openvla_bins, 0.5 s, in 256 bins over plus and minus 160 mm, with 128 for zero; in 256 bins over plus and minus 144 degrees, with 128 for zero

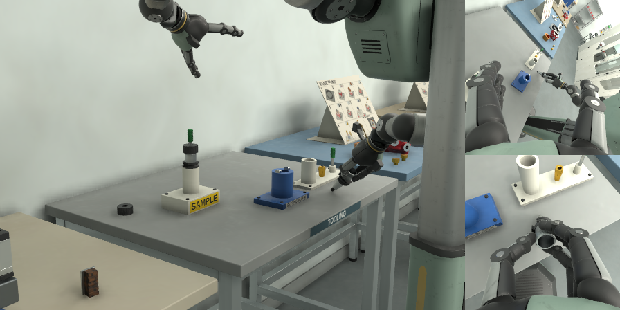R 349 52 1695, -30 53 79, 86 -20 46, 25, tips 0 -18 145, 23 3 142, 0 25 148, -23 5 143. L -45 -268 1460, 54 29 79, 78 -54 -33, 126, tips 0 76 145, 23 -74 147, 0 -74 147, -23 -74 147. Base. Camera 1369, 0 -97 -22

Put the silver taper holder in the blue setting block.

128 121 126 128 128 128 22 128 128 128 128 128 128 128 127 128 128 128 128 128 128 128 128 128 128 255 128 128 128 128 128 128 128 128 128 128 128 128 128 128 128
